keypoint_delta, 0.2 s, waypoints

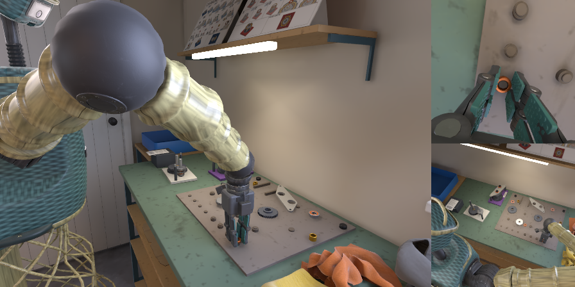R 63 462 675, 0 100 0, 91 0 41, 20. Base. Camera 499, 0 26 97, 100 0 0

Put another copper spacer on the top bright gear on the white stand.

R500500500518501508482501492
